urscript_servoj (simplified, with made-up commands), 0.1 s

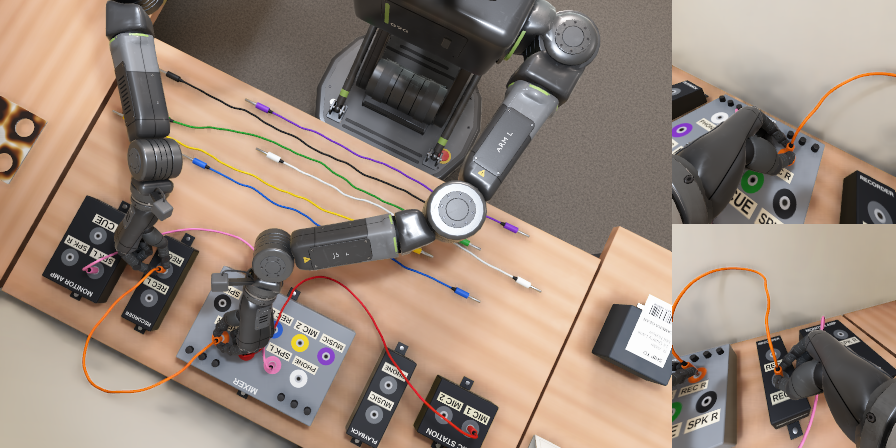R joints 101 52 -96 90 -130 43 -74, 696 -247 81, 39 53 -76, 82 -57 2, 1, tips 16 35 124, 16 57 125, 7 45 64, -10 42 57, -22 41 52. L joints 98 -3 -93 51 36 -60 132, 763 -80 81, 52 -49 -70, -70 -71 -2, 0, tips 15 -35 124, 16 -57 126, 7 -44 66, -10 -42 58, -22 -41 53. Torso joints 174. Base. Camera 584 55 1150, -10 -4 -99, -45 89 1
right: servoj([1.7636, 0.9068, -1.6737, 1.5779, -2.2622, 0.7565, -1.2832])
right: rq_move(253)
right: set_thumb([0.016, 0.035, 0.124])
right: set_index([0.016, 0.057, 0.125])
right: set_middle([0.007, 0.045, 0.064])
right: set_ring([-0.010, 0.042, 0.057])
right: set_little([-0.022, 0.041, 0.052])
left: servoj([1.7033, -0.0605, -1.6294, 0.8815, 0.6338, -1.0444, 2.3095])
left: rq_move(254)
left: set_thumb([0.015, -0.035, 0.124])
left: set_index([0.016, -0.057, 0.126])
left: set_middle([0.007, -0.044, 0.066])
left: set_ring([-0.010, -0.042, 0.058])
left: set_little([-0.022, -0.041, 0.053])
set_torso([0.174])
set_base([0.000, 0.000, 0.0000])

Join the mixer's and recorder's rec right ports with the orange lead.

right: servoj([1.7299, 0.8954, -1.6794, 1.5628, -2.2996, 0.7332, -1.2572])
right: rq_move(255)
right: set_thumb([0.017, 0.055, 0.117])
right: set_index([0.019, 0.039, 0.118])
right: set_ring([-0.010, 0.043, 0.056])
right: set_little([-0.021, 0.041, 0.051])
left: servoj([1.6811, -0.0743, -1.6565, 0.8517, 0.6228, -1.0105, 2.3344])
left: rq_move(255)
left: set_thumb([0.017, -0.056, 0.116])
left: set_index([0.020, -0.036, 0.117])
left: set_middle([0.007, -0.044, 0.063])
left: set_ring([-0.010, -0.043, 0.056])
left: set_little([-0.021, -0.042, 0.052])
set_torso([0.173])
